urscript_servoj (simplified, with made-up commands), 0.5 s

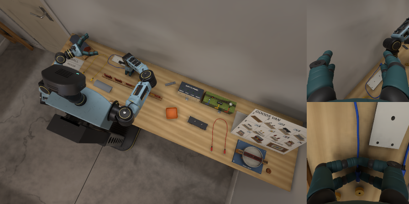R joints 80 9 -114 71 90 -60 59, 485 -14 -1, 0 4 -100, 100 7 0, 0, tips 19 -6 108, 19 6 108, -19 10 108, -19 -11 108. L joints -25 26 25 140 84 -44 30, 447 225 303, 80 -59 -7, -58 -74 -35, 112, tips 19 66 131, 19 -66 131, -19 -66 131, -19 66 131. Torso joints 790. Base. Camera -7 -428 1294, 23 9 -97, 39 -92 1
right: servoj([1.4015, 0.1592, -1.9935, 1.2305, 1.5784, -1.0531, 1.0262])
right: rq_move(255)
right: set_thumb([0.019, -0.006, 0.108])
right: set_index([0.019, 0.006, 0.108])
right: set_middle([-0.019, 0.010, 0.108])
right: set_ring([-0.019, -0.011, 0.108])
left: servoj([-0.4336, 0.4532, 0.4391, 2.4501, 1.4720, -0.7756, 0.5311])
left: rq_move(0)
left: set_thumb([0.019, 0.066, 0.131])
left: set_index([0.019, -0.066, 0.131])
left: set_middle([-0.019, -0.066, 0.131])
left: set_ring([-0.019, 0.066, 0.131])
set_torso([0.790])
set_base([0.000, 0.000, 0.0000])

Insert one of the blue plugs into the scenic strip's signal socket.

right: servoj([1.5691, 0.3242, -2.0221, 1.6222, 1.3296, -0.9176, 1.3386])
right: set_thumb([0.019, 0.003, 0.101])
right: set_index([0.019, -0.008, 0.097])
right: set_middle([-0.019, -0.004, 0.097])
right: set_ring([-0.019, 0.004, 0.097])
left: servoj([-0.4293, 0.4577, 0.4430, 2.4542, 1.4685, -0.7783, 0.5446])
set_torso([0.787])
